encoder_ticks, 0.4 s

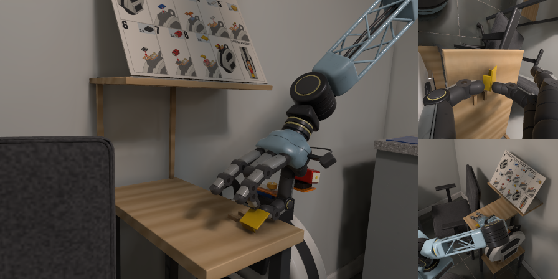R joints 59 56 53 125 -14 20 -84, 587 27 832, 12 59 -80, 18 78 60, 13, tips 0 -20 158, 30 95 176, 0 17 159, -30 96 176. Torso joints 487. Base. Camera 307 559 1059, 60 -79 -15, -79 -61 3
2719,2686,2647,3475,1887,2275,1092,13,0,-20,158,30,95,176,0,17,159,-30,96,176,487,0,0,2048

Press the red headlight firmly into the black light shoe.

2724,2683,2652,3476,1888,2280,1091,22,0,-23,158,30,113,166,0,21,160,-30,116,164,487,0,0,2048
